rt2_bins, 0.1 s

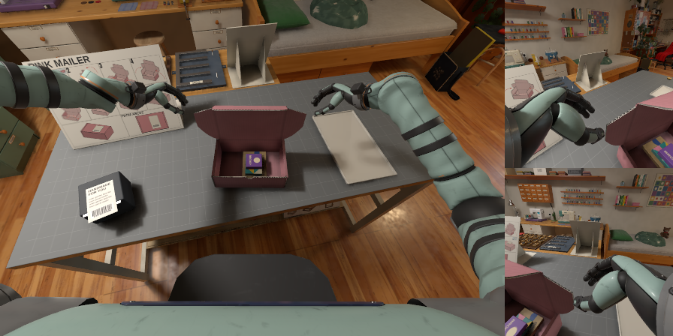R 560 -188 220, 1 67 -74, 100 0 1, 30, tips 12 18 104, 17 60 105, 4 61 105. L 562 206 220, 1 -67 -74, -100 1 -1, 30, tips 13 -18 104, 18 -60 105, 3 -61 105. Base. Head 0 55. Camera 86 0 625, 54 0 -84, 0 -100 0

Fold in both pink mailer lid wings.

0 128 128 129 128 128 128 158 128 128 128 128 128 128 128 128 128 128 128 128 128 128 128 161 128 128 128 128 128 128 128 128 128 128 128 128 128 128
